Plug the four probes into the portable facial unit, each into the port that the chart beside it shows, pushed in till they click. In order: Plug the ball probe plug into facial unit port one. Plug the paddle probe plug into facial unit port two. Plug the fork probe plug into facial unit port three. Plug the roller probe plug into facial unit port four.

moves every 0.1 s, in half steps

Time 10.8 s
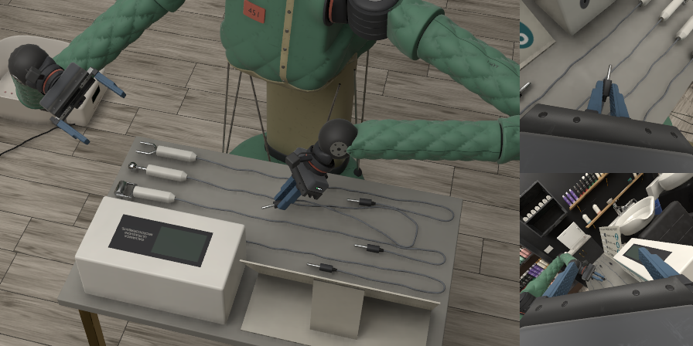C550 R422818559578512439440542431110e359906673 L510888558443580480466500594014e667840571

L443482491500460500500
L441484488500460500500
L443488487500462500500
L444490483498462500500
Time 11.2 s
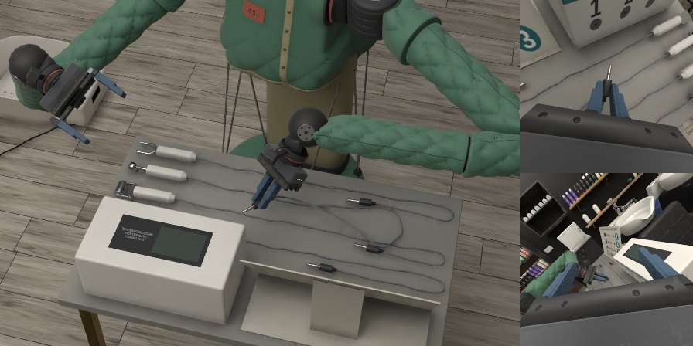C550 R422819559579512439440542431110e359906673 L498886555451580465441500581014e649844556

L445492479498460500500
L449496478500460500500e399516443
L460502478500462500500e411514456
L470502478498462500500e419516464
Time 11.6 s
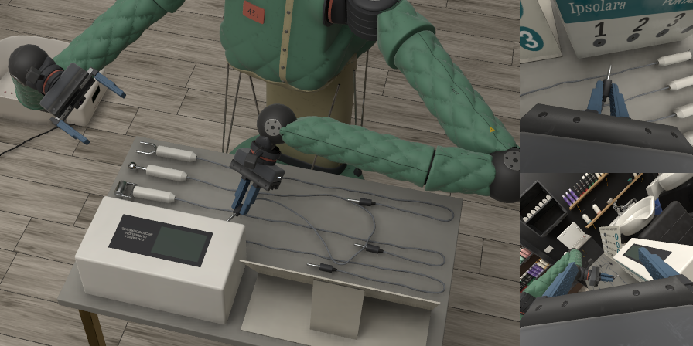C550 R422819559579512439441542431110e359906673 L488886550463580453421500561014e630847545

L478504479498460500500e425518469
L485506481500462500500e438514476
L491506484500462500500
L496502489500466500500
